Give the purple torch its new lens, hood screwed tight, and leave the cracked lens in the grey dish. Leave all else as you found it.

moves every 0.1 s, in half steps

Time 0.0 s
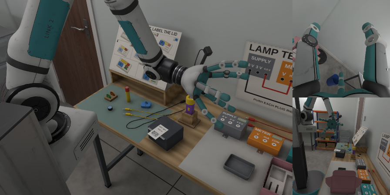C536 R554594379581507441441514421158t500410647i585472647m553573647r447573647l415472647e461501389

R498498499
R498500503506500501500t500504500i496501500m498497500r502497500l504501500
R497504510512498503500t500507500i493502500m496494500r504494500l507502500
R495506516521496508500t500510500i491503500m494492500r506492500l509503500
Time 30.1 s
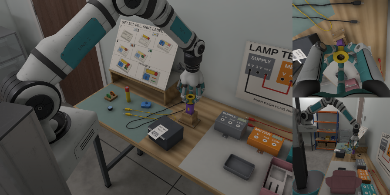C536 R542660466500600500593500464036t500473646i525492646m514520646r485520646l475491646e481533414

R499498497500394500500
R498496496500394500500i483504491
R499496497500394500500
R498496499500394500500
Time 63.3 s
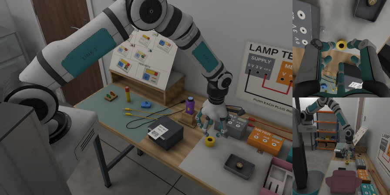C536 R559674427500600500402500481060t500462647i536488646m522531647r477531647l464488646e495536397

R497512498498500499500
R498500499
R498498499500500500500
hold
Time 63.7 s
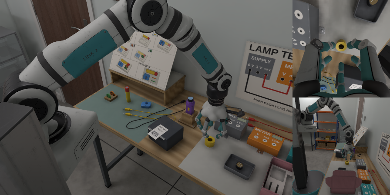C536 R559675427500600500402500481060t500462647i536488646m522531647r477531647l464488646e495538398

hold
R498520499
R497544501t500502500i499500500m499499500r501499500l501501500
R496558500t500505500i496501500m497496500r503496500l504502500
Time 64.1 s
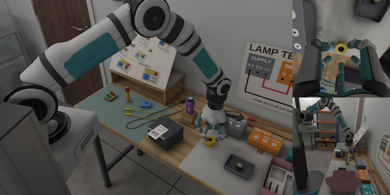C536 R559681427500600500402500481059t500463647i536488646m522530647r478530647l465489646e497541399

R498554499
R497546498t500501500i499500500m499499500r501499500l501500500
R498534499t500504498i494502498m496495498r504495498l506502498
R498518499t500501500i499500500m499499500r501499500l501500500
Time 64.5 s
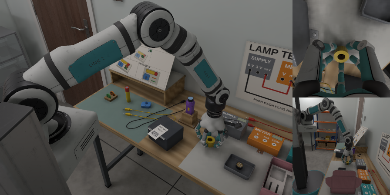C536 R559691427500600500402500481049t500468646i531490646m519526646r481526646l469490646e500549400

Rt500502499i498501499m498498499r502498499l502501499
Rt500504499i495502498m496495498r504495498l506502498
Rt500500501i501500501m500500501r500500501l500500501
Rt500502501i498500501m499498501r501498501l502500501
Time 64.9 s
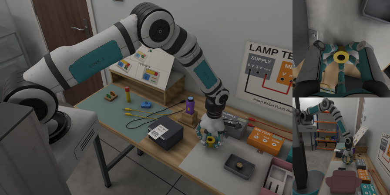C536 R559691427500600500402500481044t500469646i529491645m517524646r483524646l472491646e500549400

Rt500502502i499500502m499499502r501499502l501500502
Rt500504501i497501501m498497501r502497501l504501501
Rt500505500i496501500m497496500r503496500l504501500
Rt500506500i495502500m497495500r503495500l505502500
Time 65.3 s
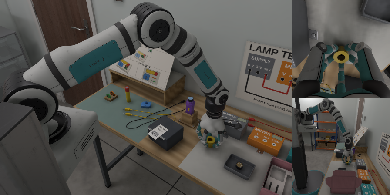C536 R559691427500600500402500481038t500473648i527491647m516522648r484522648l474491647e500549400

Rt500501499i495502500m499499499r501499499l501500499
Rt500504498i497501499m497496498r503496498l504501498
Rt500508496i492503496m493491495r507491495l510503495
Rt500512495i488504493m491487493r509487493l515505493
Rt500509496i490503495m493489494r507489494l511504495
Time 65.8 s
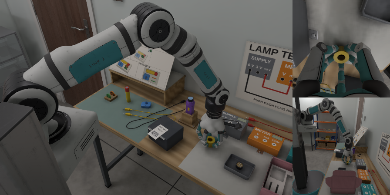C536 R559691427500600500402500481037t500473647i526492647m515522647r485522647l475492646e500549400

hold
Rr507490495
Rt500509496m493490495
hold
R498494499
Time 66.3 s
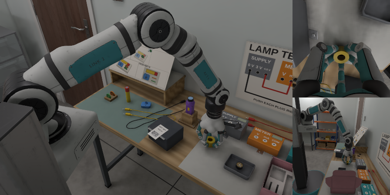C536 R559691427500600500402500481036t500474647i525492646m515521647r485521647l475492646e500549400

R498476499
R498452499
R498426499
R497408501
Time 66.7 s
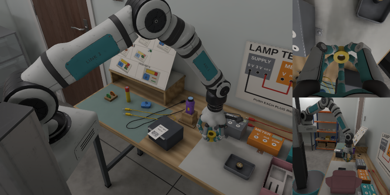C536 R559680427500600500402500481036t500474647i525492646m515521647r485521647l475492646e497543399

R495398504501498498500
R492398509503498495500
R487402522505496487500t500511495i488504494m491488493r508488493l513504494
R481408535509492480500i487504494r509488493
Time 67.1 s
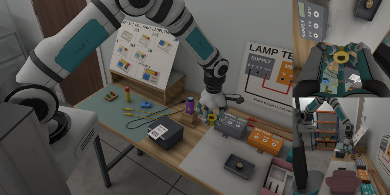C536 R557659431507600503403508479036t500474647i525492646m515521647r485521647l475492646e489527396

R477422547514490473500
R475436555515488474500
R469450568511486481500
R464460581505484491500
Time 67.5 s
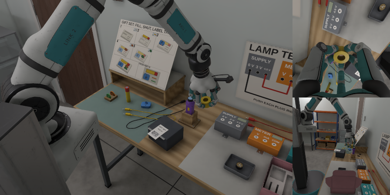C536 R552646445522597513408525471036t500474647i525492646m515521647r485521647l475492646e477515397

R461478586496482507500
R461494582489482519500
R468506569484484523500
R474508556482488522500
